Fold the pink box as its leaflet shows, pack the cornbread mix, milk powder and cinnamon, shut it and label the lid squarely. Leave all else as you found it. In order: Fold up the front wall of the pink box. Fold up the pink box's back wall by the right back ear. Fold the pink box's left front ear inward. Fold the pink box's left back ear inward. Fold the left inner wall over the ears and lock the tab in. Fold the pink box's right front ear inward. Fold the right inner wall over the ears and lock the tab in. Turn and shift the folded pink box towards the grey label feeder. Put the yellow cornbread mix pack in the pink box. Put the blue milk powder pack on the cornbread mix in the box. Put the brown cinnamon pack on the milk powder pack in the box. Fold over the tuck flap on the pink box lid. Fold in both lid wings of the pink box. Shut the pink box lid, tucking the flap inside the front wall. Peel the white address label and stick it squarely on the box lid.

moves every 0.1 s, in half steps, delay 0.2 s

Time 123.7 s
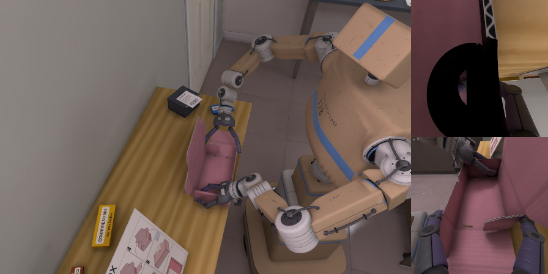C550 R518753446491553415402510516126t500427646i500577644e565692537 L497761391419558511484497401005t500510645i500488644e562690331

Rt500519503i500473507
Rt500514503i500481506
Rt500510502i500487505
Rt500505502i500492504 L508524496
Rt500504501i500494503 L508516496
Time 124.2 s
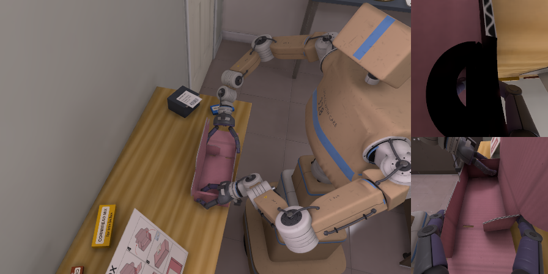C550 R518753445491553415402509516126t500430646i500576645e565692537 L497761391419558511484497401005t500510645i500489644e562690331

Rt500503501i500495502 L508510496
Rt500503501i500496502 L506506496
Ri500497501 L505502497
Rt500502501
Ri500498501
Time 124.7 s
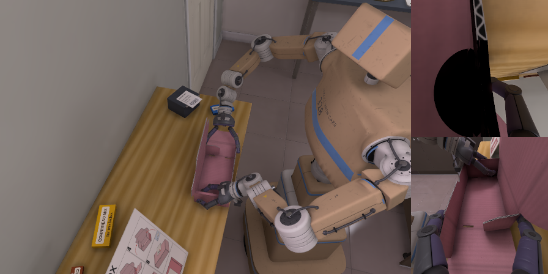C550 R518753445491553415402509516126t500428646i500578645e565692537 L497761391419558510483493402005t500510645i500488644e561689331

hold
hold
hold
hold
Rt500494498i500499500
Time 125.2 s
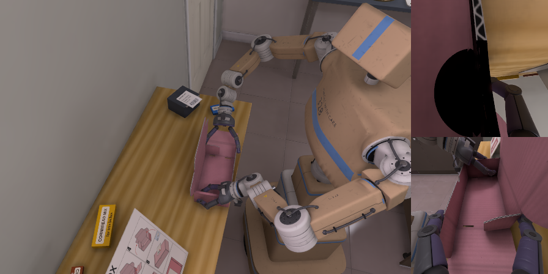C550 R518753445491553415402509516126t500428646i500579644e565692537 L497761391419558510483493402005t500510645i500488644e561689331

Rt500491497i500499500
Rt500491497i500499500
Rt500496499i500498501
Rt500501500
Rt500504502i500499501
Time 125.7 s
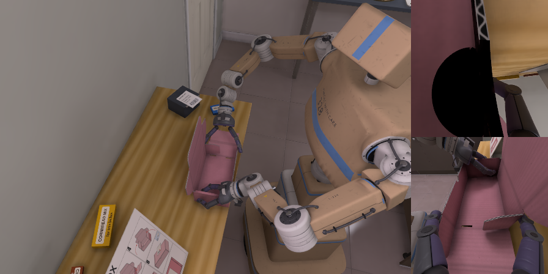C550 R518754445491553416402509516126t500418643i500580643e565692537 L497760391419557510483493402005t500509645i500488645e561689331

Rt500505502
hold
Rt500506502
hold
Rt500504501i500497501
R503498499i500496502
L503504499500500506500
R503496499501500498500 L503504499499500502500
